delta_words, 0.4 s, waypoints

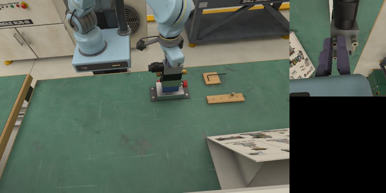R 59 439 443, 1 100 0, -29 1 96, 9. Base. Camera 654, -5 83 56, 100 5 0

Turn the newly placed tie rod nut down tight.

R right 2 down 1 cw 26 close 9 B500500500
